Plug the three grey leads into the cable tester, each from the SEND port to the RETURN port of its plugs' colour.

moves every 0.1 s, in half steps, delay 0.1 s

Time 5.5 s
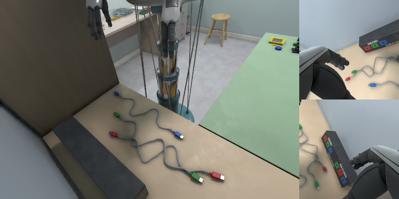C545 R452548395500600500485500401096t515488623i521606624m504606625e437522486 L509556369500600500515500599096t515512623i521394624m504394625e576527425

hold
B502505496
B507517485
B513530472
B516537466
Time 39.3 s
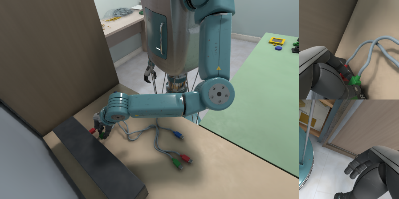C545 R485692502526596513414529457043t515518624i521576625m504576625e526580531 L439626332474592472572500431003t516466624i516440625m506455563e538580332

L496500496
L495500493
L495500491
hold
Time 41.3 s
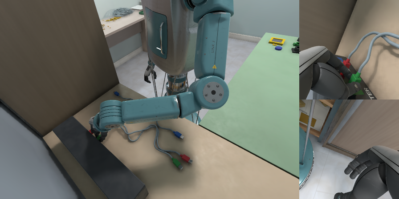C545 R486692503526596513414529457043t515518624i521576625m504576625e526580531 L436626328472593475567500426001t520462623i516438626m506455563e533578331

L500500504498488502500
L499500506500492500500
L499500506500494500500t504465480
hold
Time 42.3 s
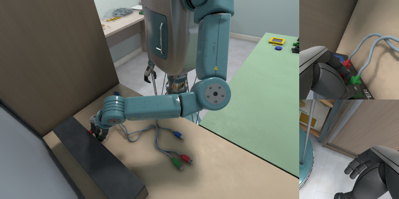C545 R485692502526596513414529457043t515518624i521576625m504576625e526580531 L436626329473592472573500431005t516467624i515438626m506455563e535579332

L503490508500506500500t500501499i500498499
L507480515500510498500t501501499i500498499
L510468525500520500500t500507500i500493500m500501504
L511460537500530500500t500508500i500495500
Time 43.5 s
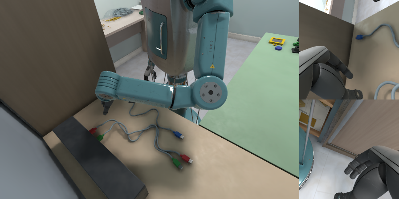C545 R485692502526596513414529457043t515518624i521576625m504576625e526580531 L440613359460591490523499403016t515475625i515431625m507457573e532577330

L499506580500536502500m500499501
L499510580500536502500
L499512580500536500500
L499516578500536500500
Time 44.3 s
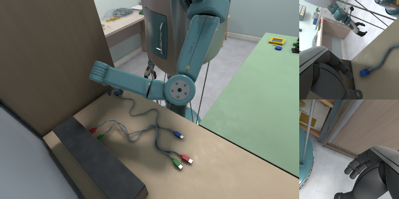C545 R485692502526596513414529457043t515518624i521576625m504576625e526580531 L440619392460591513469500405017t515475625i515431625m507456574e515581341

L498524548502536500500
L496524538502536500500
L497524528500534502500
L498524522500532502500
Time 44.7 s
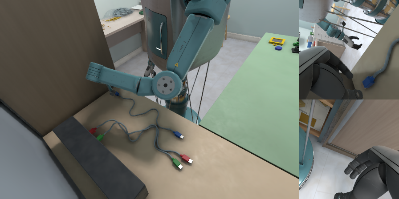C545 R485692502526596513414529457043t515518624i521576625m504576625e526580531 L439624402464590524445500417017t515475625i515431625m507456574e506581348

L499518512500524500500
L499512506500516500500
hold
L500502500500502500500
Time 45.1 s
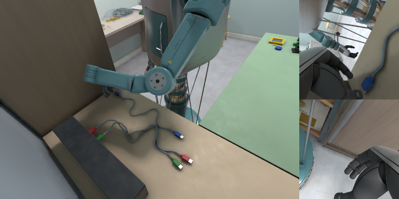C545 R485692502526596513414529457043t515518624i521576625m504576625e526580531 L439628405468590529432500427017t515475625i515431625m507456574e501580352

hold
hold
L500510498
L500522498
L500532500
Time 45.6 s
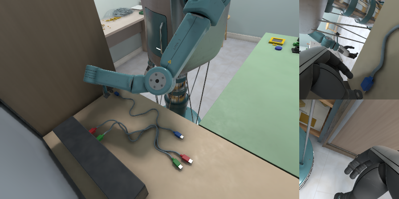C545 R485692502526596513414529457043t515518624i521576625m504576625e526580531 L439628405468590530432500427017t515475625i515431625m507456574e501580352

L498534500
L498528498
L500520498
hold
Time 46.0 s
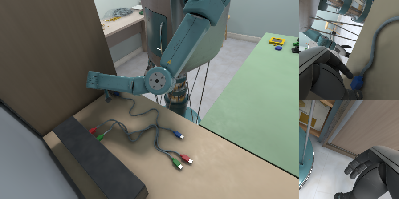C545 R485692502526596513414529457043t515518624i521576625m504576625e526580531 L439635405468590530432500427017t515475625i515431625m507456574e501581354

hold
L500502500
hold
Lt500496500i500502500
Lt500494500i500505500
hold
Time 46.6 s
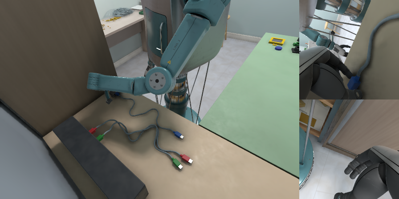C545 R485692502526596513414529457043t515518624i521576625m504576625e526580531 L439636405468590530432500427015t515474625i515432625m507456574e501581355

L500502500502500502500t501494500i500505500
Lt500495500i500505500
Lt500495500i500505500
L500500500500498500500t501495500i501506500
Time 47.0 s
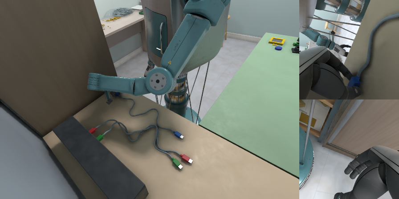C545 R485692502526596513414529457043t515518624i521576625m504576625e526580531 L439636405467590530432500427006t515468625i515437626m507456574e501582354

L500494498500494500500t501492498i501508498
L498488496500490498500t503478491i504522491m500500497
L497480492498482498500t503475489i505524489
L497474488498472498500t502481492i503519492m500500497
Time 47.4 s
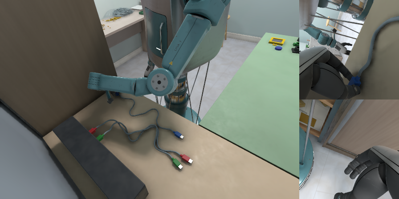C545 R485692502526596513414529457043t515518624i521576625m504576625e526580531 L439634404466590528436500423003t515466624i515440625m507456573e502582353

L496474482498468500500t502481493i503518493m500500497
L494478477500466500500m500500497
L491482471500464500500m500500497
L489486467500464498500
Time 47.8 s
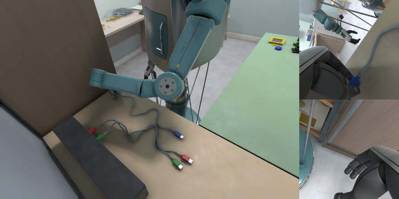C545 R485692502526596513414529457043t515518624i521576625m504576625e526580531 L437629399461590518457500410003t515466624i516440625m507456569e508583349

L487488463500466498500m500500497
L488488459500466500500
L486490455500464500500
L486492455500464500500m500500497
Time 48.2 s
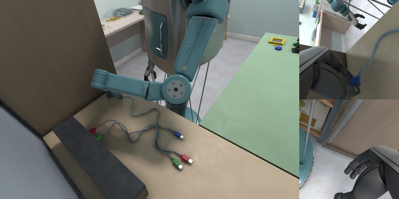C545 R485692502526596513414529457043t515518624i521576625m504576625e526580531 L435627391459591508481500402003t515466624i516440625m507456566e514583345

L482494452500466500500
L483496450500466500500
L483498448500466498500
L483498448500464500500
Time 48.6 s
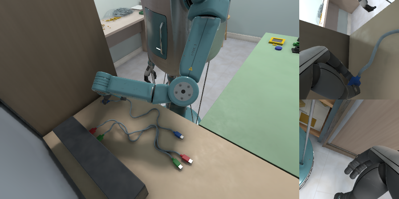C545 R485692502526596513414529457043t515518624i521576625m504576625e526580531 L431626380459591497508500400003t515466624i516440625m507456564e518583342

L481500448500464500500
L481500450500466500500
L480500452500466498500
L480500454500464500500
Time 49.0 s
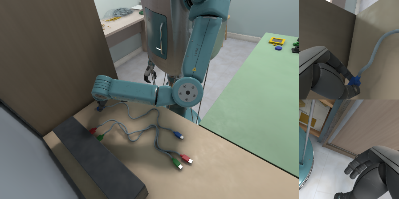C545 R485692502526596513414529457043t515518624i521576625m504576625e526580531 L427625368461591487533500406003t515466624i516440625m507456563e520583340

L480502456500464500500
L482502458500466500500
L481502462500466500500
L481502466500464500500
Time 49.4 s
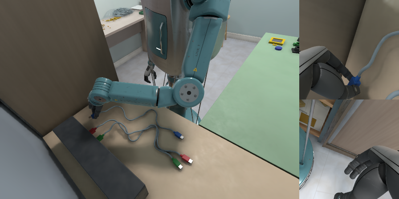C545 R485692502526596513414529457043t515518624i521576625m504576625e526580531 L422626357467592477559500419003t515466624i516440625m507456563e521584341

L483500470500466498500
L484500476500468498500
L487500485500476500500
L493500489498484500500
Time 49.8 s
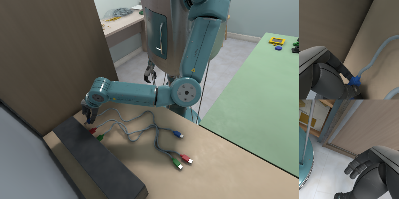C545 R485692502526596513414529457043t515518624i521576625m504576625e526580531 L420626352474592471575500434003t515466624i516440625m507456563e519585343

L496500496498492500500
hold
hold
hold
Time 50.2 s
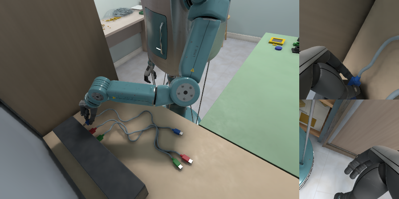C545 R485692502526596513414529457043t515518624i521576625m504576625e526580531 L419626351475592469578500438003t515466624i516440625m507456563e519585344

hold
hold
hold
hold
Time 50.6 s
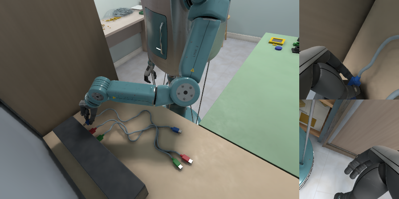C545 R485692502526596513414529457043t515518624i521576625m504576625e526580531 L419626351475592469578500437003t515466624i516440625m507456563e519585344

hold
hold
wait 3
L498500498504502502500
L495500493506504505500
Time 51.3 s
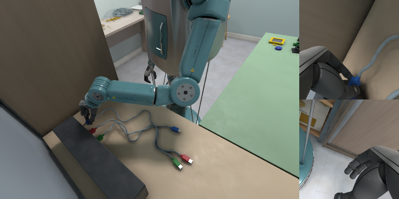C545 R485692502526596513414529457043t515518624i521576625m504576625e526580531 L419626351475592468578499437003t515466624i516440625m507456563e519585344

L495500493
L496500496
L496500496
L495500493
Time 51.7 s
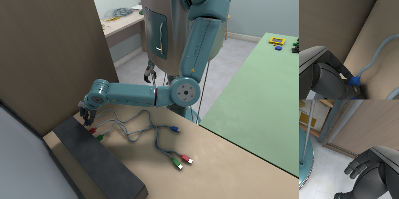C545 R485692502526596513414529457043t515518624i521576625m504576625e526580531 L418626350473592471577503436003t515466624i516440625m507456563e519585344

L495500491
L495500491
Lt503479492i504520492m500499499
Lt503475490i504524490
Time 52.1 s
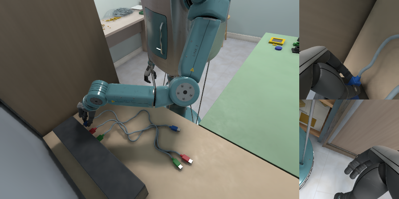C545 R485692502526596513414529457043t515518624i521576625m504576625e526580531 L417626349473592471577503436003t515466624i516440625m507456563e518584343

L498500496t503471487i505527487
Lt503468485i503531484
Lt504464482i502534481
Lt506461479i507537478
